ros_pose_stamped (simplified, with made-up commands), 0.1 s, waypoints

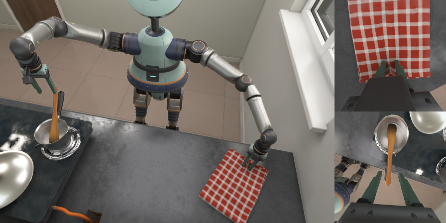R 468 -395 359, -4 -10 -99, 26 -96 9, 48. L 507 568 17, 22 -11 -97, -46 -89 0, 27. Camera 979 199 1014, -60 -8 -80, -16 99 3
right_pose: {position: {x: 0.4682, y: -0.3946, z: 0.3590}, orientation: {x: 0.990, y: 0.129, z: -0.024, w: 0.047}}
right_gripper: {position: 0.0484}
left_pose: {position: {x: 0.5073, y: 0.5684, z: 0.0168}, orientation: {x: 0.964, y: -0.235, z: 0.121, w: 0.028}}
left_gripper: {position: 0.0268}

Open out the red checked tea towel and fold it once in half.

right_pose: {position: {x: 0.4688, y: -0.3943, z: 0.3588}, orientation: {x: 0.990, y: 0.128, z: -0.020, w: 0.048}}
left_pose: {position: {x: 0.5074, y: 0.5687, z: 0.0119}, orientation: {x: 0.963, y: -0.238, z: 0.119, w: 0.031}}
left_gripper: {position: 0.0189}
